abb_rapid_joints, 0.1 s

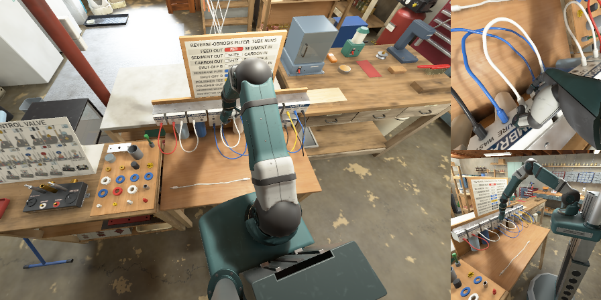R joints 7 54 88 23 -106, 647 -105 210, 29 -62 -73, 2 77 -64, 20, tips 19 22 107, 17 71 108, 6 44 68. Torso joints 843. Base. Head -18 58. Camera 6 151 980, 50 -16 -85, -31 -95 0
MoveAbsJ [6.6,53.9,88.4,23.4,-106.0], vmax, fine, tool0;
g_MoveTo 20.0;
Set_thumb [18.6,22.4,107.5];
Set_index [16.7,70.9,107.8];
Set_middle [6.2,43.9,68.0];
Set_torso [843.2];
Set_base [0.0,0.0,0.0];
Set_head [-18.0,58.3];

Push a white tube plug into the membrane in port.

MoveAbsJ [5.7,47.7,97.9,19.7,-104.4], vmax, fine, tool0;
g_MoveTo 19.5;
Set_thumb [17.3,23.1,106.4];
Set_index [16.6,71.7,107.8];
Set_middle [6.3,43.4,73.4];
Set_base [-0.2,0.0,0.0];
